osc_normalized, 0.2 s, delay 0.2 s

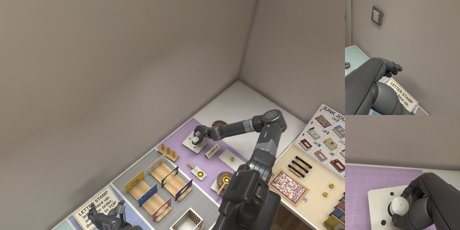R 388 -508 854, 20 20 -96, 70 -72 0, 20, tips 15 23 124, 15 71 125, 6 45 63, -10 42 56, -22 42 51. L 469 159 1199, 46 -69 -55, -79 -60 9, 96, tips 15 12 123, 21 -106 124, 4 -106 125, -13 -107 122, -28 -104 102. Base. Camera 40 435 2336, 30 -55 -78, -87 -49 1

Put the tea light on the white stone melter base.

[0.008, -0.003, -0.031, -0.012, 0.006, 0.000, 0.90, 0.000, 0.000, 0.000, 0.000, 0.000, 0.000, 0.000, 0.000, 0.000, 0.000, 0.000, 0.000, 0.000, 0.000, 0.000, 0.000, 0.000, 0.000, 0.000, 0.000, 0.000, -1.00, 0.000, 0.000, 0.000, 0.000, 0.000, 0.000, 0.000, 0.000, 0.000, 0.000, 0.000, 0.000, 0.000, 0.000, 0.000, 0.000, 0.000, 0.000]
